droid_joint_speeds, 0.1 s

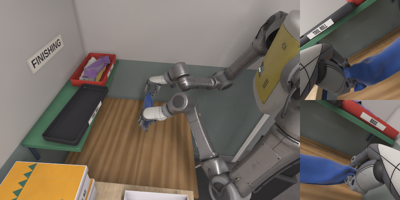R joints 16 15 -41 111 -10 -77 52, 588 -80 244, 17 10 -98, 99 -1 17, 0, tips 19 51 131, 27 65 137, 6 55 132, -11 55 132. L joints 10 18 -44 119 -21 -89 64, 532 132 244, 18 -2 -98, -95 -27 -16, 0, tips 18 -47 132, 25 -61 136, 6 -59 135, -11 -54 131. Torso joints 938. Base. Camera 363 647 885, 22 -71 -66, -94 -33 4

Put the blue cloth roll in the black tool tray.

[0.14, -0.04, 0.06, 0.07, 0.09, -0.19, -0.06, 1.00, 0.000, 0.000, 0.000, 0.000, 0.000, 0.000, 0.000, 0.000, 0.000, 0.000, 0.000, 0.000, 0.13, -0.01, 0.10, 0.09, 0.12, -0.17, -0.11, 1.00, 0.000, 0.000, 0.000, 0.000, 0.000, 0.000, 0.000, 0.000, 0.000, 0.000, 0.000, 0.000, 0.000, 0.000, 0.000, 0.00]
